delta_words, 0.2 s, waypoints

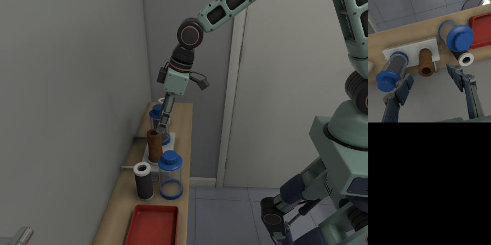R -69 392 617, -31 95 2, -2 2 -100, 84. Base. Camera 611, 0 55 84, 100 0 0

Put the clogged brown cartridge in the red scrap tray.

R left 4 down 6 away 11 tipnear 1 cw 6 tipleft 2
